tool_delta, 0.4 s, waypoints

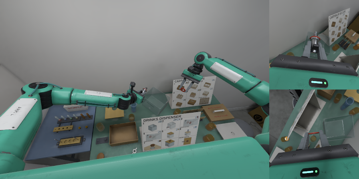R 329 513 437, -30 89 -34, -73 1 68, 33. L 56 563 448, 57 46 68, 77 -2 -63, 20. Base. Camera 898, 0 76 64, 100 0 0

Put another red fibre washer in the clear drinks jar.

R501500500500500500496 L500500499500500500480 B538449485
